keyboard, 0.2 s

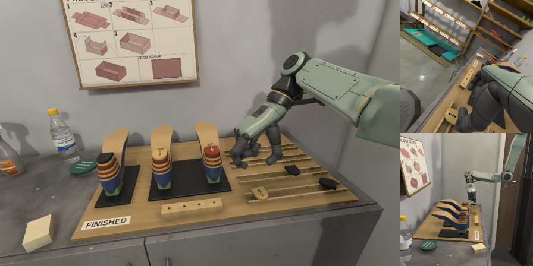R 133 303 415, 2 99 -15, -98 -1 -21, 32, tips 21 21 132, 21 91 133, 8 52 90, -14 48 79. Base. Camera 423, -2 43 90, 100 5 0

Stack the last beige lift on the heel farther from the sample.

> d12 f34 s2 i1
